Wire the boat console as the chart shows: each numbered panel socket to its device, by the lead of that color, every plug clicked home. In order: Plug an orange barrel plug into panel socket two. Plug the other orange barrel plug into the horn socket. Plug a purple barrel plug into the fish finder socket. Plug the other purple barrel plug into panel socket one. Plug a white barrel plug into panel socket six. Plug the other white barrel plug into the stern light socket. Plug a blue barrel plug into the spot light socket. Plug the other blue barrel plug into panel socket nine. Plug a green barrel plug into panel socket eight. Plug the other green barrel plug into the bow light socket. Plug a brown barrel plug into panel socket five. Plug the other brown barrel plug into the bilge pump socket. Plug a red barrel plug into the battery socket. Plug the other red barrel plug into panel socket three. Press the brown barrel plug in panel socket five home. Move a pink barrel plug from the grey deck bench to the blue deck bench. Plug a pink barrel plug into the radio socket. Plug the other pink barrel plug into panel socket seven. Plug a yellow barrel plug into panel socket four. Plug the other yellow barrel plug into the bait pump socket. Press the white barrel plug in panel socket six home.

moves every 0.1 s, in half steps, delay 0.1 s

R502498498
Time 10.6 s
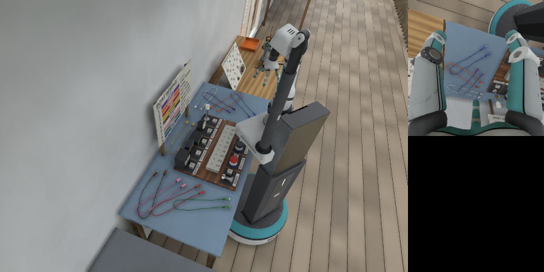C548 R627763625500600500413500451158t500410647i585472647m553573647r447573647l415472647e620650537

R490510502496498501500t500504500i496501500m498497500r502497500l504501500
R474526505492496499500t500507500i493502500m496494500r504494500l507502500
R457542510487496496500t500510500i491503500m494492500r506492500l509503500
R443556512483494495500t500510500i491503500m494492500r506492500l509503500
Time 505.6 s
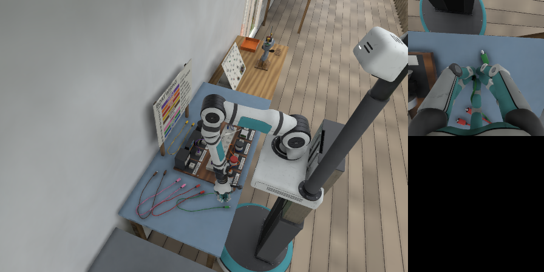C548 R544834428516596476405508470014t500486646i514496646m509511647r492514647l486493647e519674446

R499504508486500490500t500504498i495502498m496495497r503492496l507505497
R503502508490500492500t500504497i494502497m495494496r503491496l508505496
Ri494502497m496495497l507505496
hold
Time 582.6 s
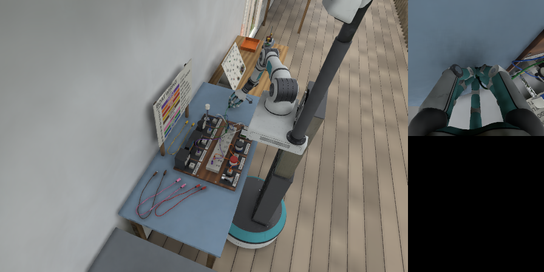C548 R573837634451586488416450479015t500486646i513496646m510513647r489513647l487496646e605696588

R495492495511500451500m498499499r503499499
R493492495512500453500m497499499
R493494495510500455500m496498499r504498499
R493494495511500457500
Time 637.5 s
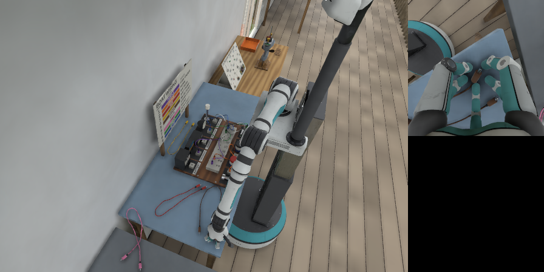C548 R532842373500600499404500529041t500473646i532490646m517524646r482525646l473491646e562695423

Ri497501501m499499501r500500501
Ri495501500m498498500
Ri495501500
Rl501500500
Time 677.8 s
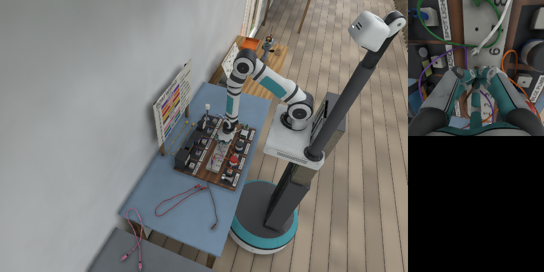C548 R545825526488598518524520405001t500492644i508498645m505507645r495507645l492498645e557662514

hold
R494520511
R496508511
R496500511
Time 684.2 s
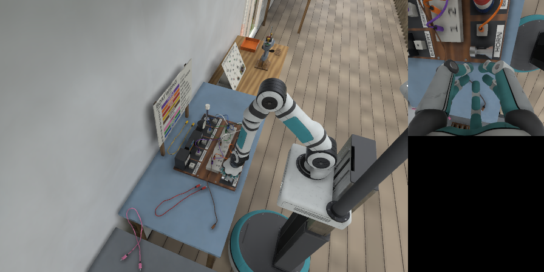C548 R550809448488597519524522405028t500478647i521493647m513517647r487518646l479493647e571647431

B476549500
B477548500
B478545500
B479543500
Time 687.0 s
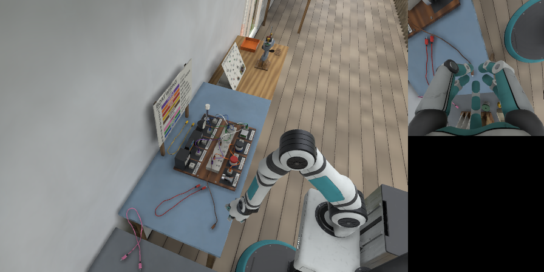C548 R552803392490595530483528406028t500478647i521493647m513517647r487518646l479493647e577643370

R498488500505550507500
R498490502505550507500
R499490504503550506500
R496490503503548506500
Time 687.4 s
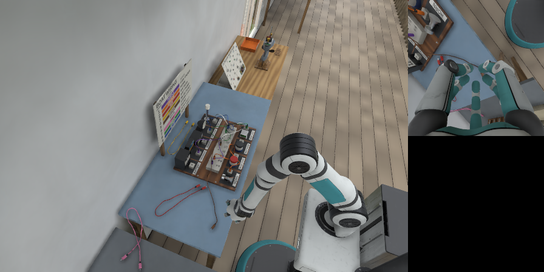C548 R551800393498593537447530421028t500478647i521493647m513517647r487518646l479493647e576643366

R496490503503548508500
R496492503501550506500
R497492505499550506500
R497494505497550507500
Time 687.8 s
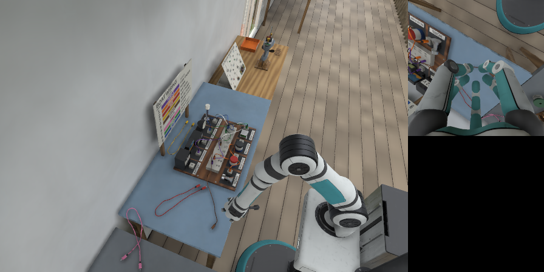C548 R550798393508593537420528447028t500478647i521493647m513517647r487518646l479493647e576643365

R495494505497550507500
R495494505497550505500
R495492505495550505500
R495494505493550505500
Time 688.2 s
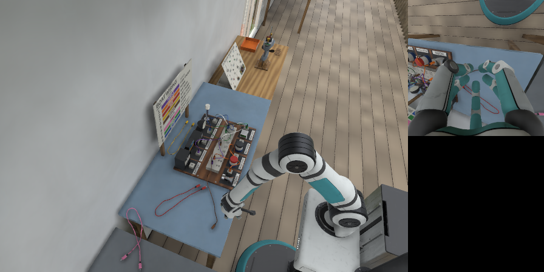C548 R549797394517594530405523480028t500478647i521493647m513517647r487518646l479493647e576644367

R495494507493548505500
R497494507492548503500
R497496505491550504500
R497496507491550504500
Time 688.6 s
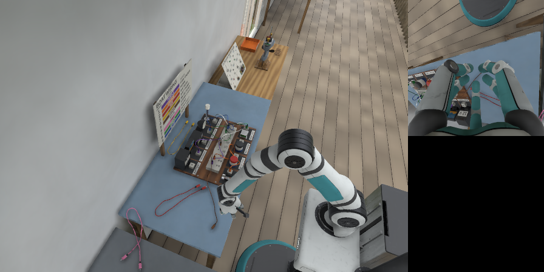C548 R548796394523596517403520516028t500478647i521493647m513517647r487518646l479493647e576644371

R495496507489548504500
R497496507487548504500
R497496507486548503500
R497496507486548503500
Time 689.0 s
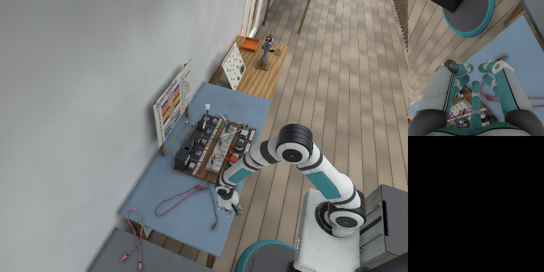C548 R546796395523597499415520549028t500478647i521493647m513517647r487518646l479493647e577645377

R497496507486548503500
R497496507486548503500
R497496507484548503500
R497498507482548503500
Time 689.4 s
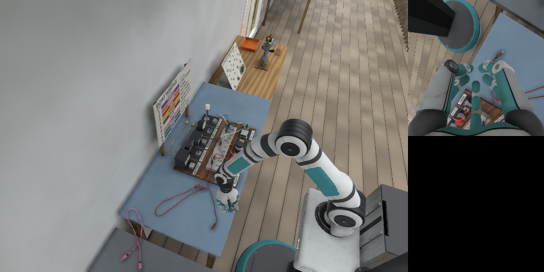C548 R545795395518597481438526574028t500478647i521493647m513517647r487518646l479493647e579646383

R499498506482546501500
R499496506482546501500
R497496505480546504500
R497498505480546504500
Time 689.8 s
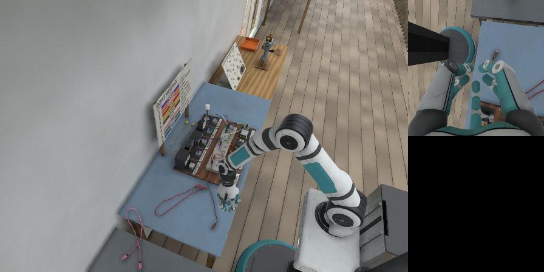C548 R544795396507593464468537587028t500478647i521493647m513517647r487518646l479493647e581648390

R497498507480546502500
R499496504480546502500
R499496504478546502500
R497498505478546502500
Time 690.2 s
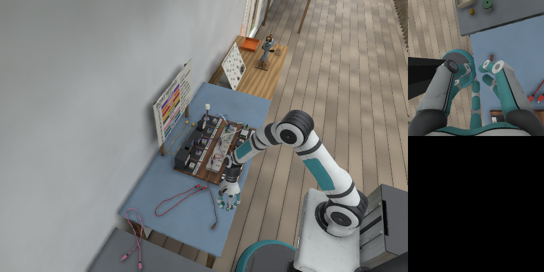C548 R542794397490586450499550587028t500478647i521493647m513517647r487518646l479493647e584650397

R497498505478546502500
R497498505478546502500
R497496505478544500500
R497496505478544502500
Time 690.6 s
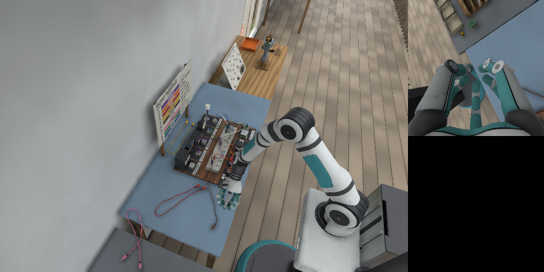C548 R540794398471577443527564572028t500478647i520493647m513517647r487518646l479493647e587652404

R496496503478542502500
R498498502486526501500
hold
hold
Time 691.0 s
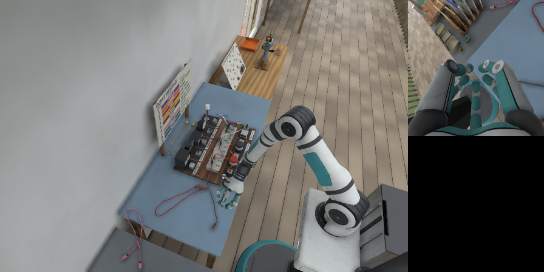C548 R539793398457569443542572555028t500478647i520493647m513517647r487518646l479493647e590654408

hold
hold
R502498498
R501498496
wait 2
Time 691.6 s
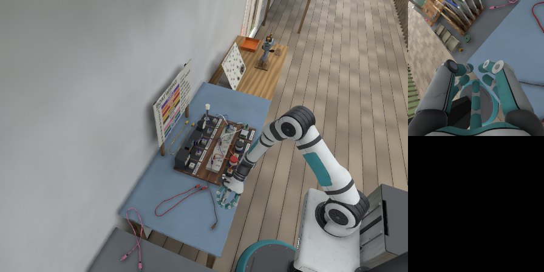C548 R538793398457569443542572555028t500478647i520493647m513517647r487518646l479493647e590654408

hold
R502502500
R502510500e500512500
R502522500e500524500
R502532498e500534500
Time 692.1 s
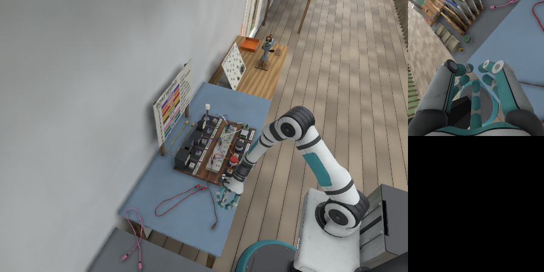C548 R538795398457570443542572555028t500478647i520493647m513517647r487518646l479493647e589657408

R502542500e498544502
R502550500e497550505
R502544500e498546502
R502542500e498542500
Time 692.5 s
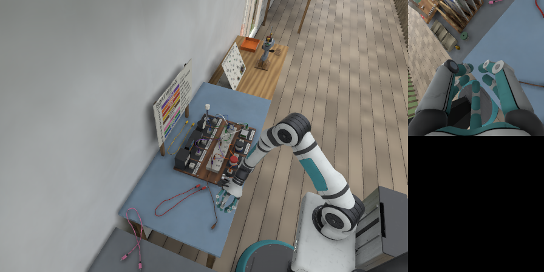C548 R538804398457569442542572555028t500478647i520493647m513517647r487518646l479493647e589665409

R502538500e500540500
R502536500e500540500
R502538500e500540500
R502540498e500540500
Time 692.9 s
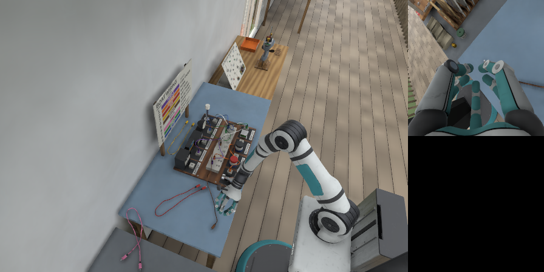C548 R538814398457569442542572555028t500478647i520493647m513517647r487518646l479493647e589676409

R502538498e500540500
R502536500e500538500
R502534500e502538500
R502538500e500540500
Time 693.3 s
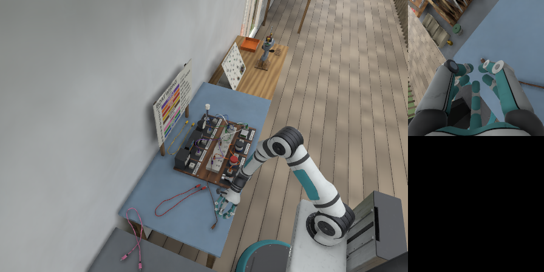C548 R538823398457569443542572555028t500478647i521493647m513517647r487518646l479493647e589685409

R502538500e500540500
R502538500e500540500
R502532500e504534497
R502520500e505524495
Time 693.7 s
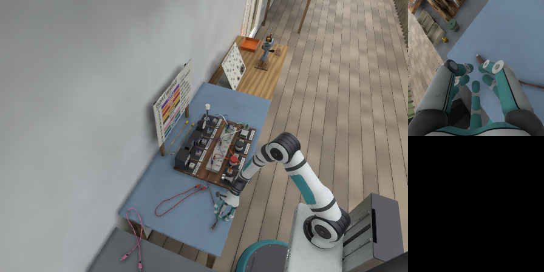C548 R538831398457569442542572555028t500478647i520493647m513517647r487518646l479493647e589691409

hold
R502500500
hold
hold
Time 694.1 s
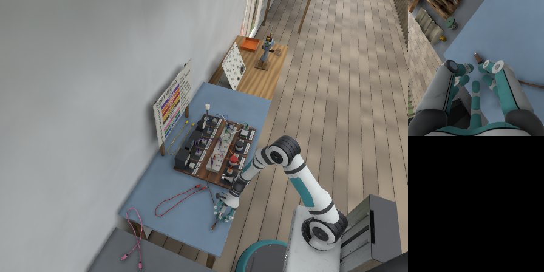C548 R539833398457569443542572555028t500478647i520493647m513517647r487518646l479493647e590694408

hold
R485504486t500499500i502500500m501502500r499501500l499500500
R469508475500498502500
R469512475
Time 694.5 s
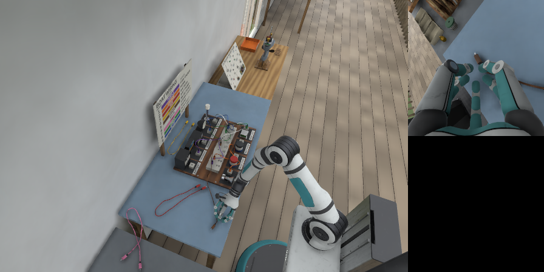C548 R537834397457569442542572555028t500478647i521493647m513517647r487518646l479493647e588695407

R478512482t500499500
R485512484l499500500
R485512486
R490514492
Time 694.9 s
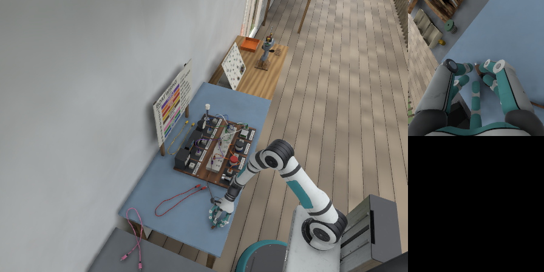C548 R531837392457569442541572556031t500477647i522493647m514519647r486519646l478493647e584698405

R495516495t500502500i498500500m499498500r501499500l502500500
R500512498t500505500i495501500m496496500r503496500l505501500
R502508498t500508500i492502500m495493500r505494500l508503500
R502506500t500510500i490503500m494493500r506493500l510503500
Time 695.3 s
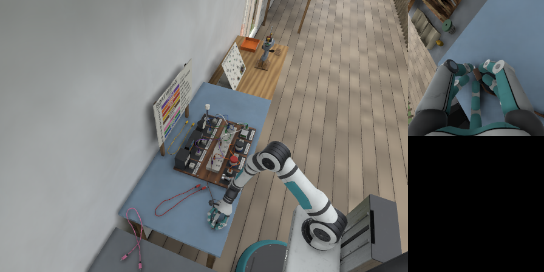C548 R530840391457569442541572556023t500480647i520494647m512515646r488515646l480493647e581700405

Rt500505500i495502500m496497500r503497500l505502500
Rt500503500i497501499m497499500r501501500l503501499
R502500500t500502498i496501497m496497497r504498497l504501497
Rt500504497i493502495m494494495r506495496l507502495
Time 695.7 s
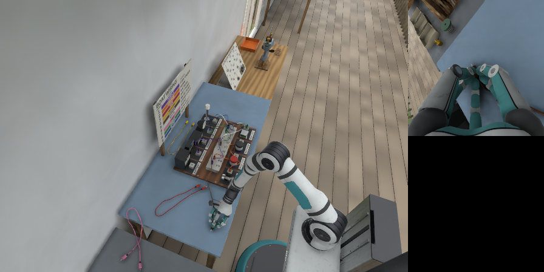C548 R530841391457569442541572556012t500487647i513496647m510511647r490511646l487496647e581701406

R504498501t500504497r506495496
Rt500501499i497501499m496498498r504498498l503501499
Rt500503499i495502498m494495497r506496497l505502498
hold
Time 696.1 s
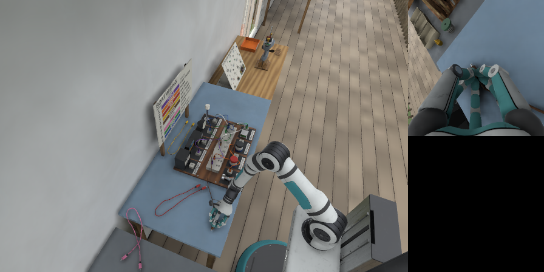C548 R530841391457569442541572556009t500488645i511496645m509509646r490510645l489497645e581701406

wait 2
Ri495502497
hold
R502496500
R502492500
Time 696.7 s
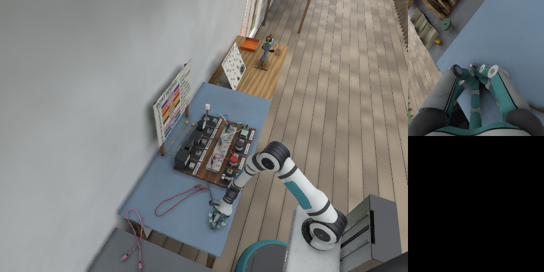C548 R530841391457569442541572556009t500489645i510496645m509509646r490510646l490497645e581701406

R502488500
R502484502500500498500
R499478508499496484500
R497474517499492470500
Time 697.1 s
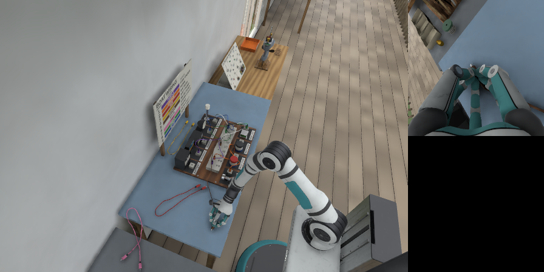C548 R530839391457569442542572556009t500489645i510496645m509509646r490510646l490497645e582699405

R496476523501490461500
R496478525507490458500
R496480525516492454500
R496482525524494453500
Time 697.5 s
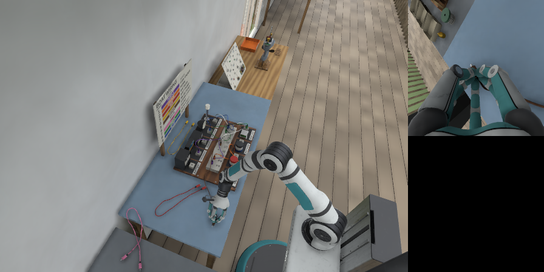C548 R530834397485580442557554561009t500489645i510496645m509509646r490510646l490497645e580696399

R496484523531496456500
R498488521537496457500
R497490517543498460500
R496492513548498463500
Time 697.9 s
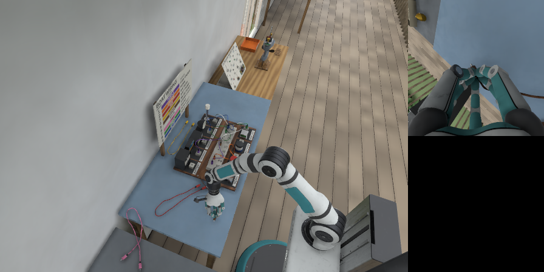C548 R530831402512591460567522571009t500489645i510496645m509509646r490510646l490497645e577695393

R498496509551498466500
R499502506554500472500
R500506500555498478500
R501508496558496481500
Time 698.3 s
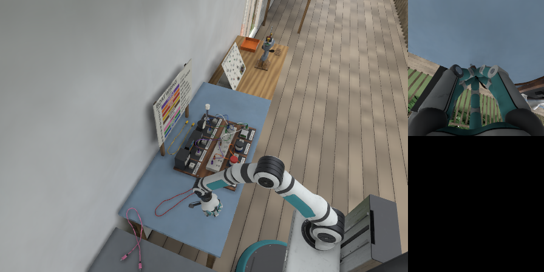C548 R530831406537593501567473569009t500489645i510496645m509509646r490510646l490497645e568697379

R504512491558492485500
R506516489555490490500
R505512493536494495500
hold
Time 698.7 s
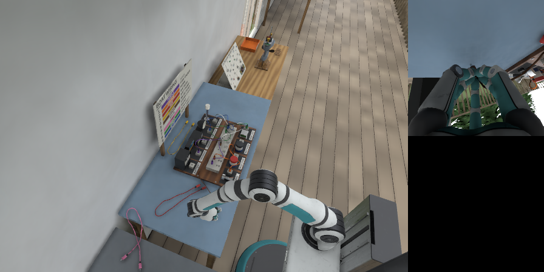C548 R530833405544582536560443556009t500489645i510496645m509509646r490510646l490497645e563701370

hold
hold
hold
hold
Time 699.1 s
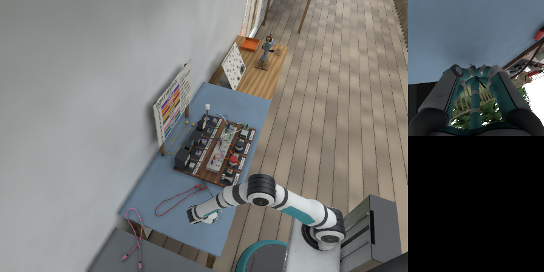C548 R530834405544580541559440553009t500489645i510496645m509509646r490510646l490497645e562702369

R500508498503500495500
R499518494507500493500
R499518492m495496497l504501498
R497510492498500502500i496502498r505496497
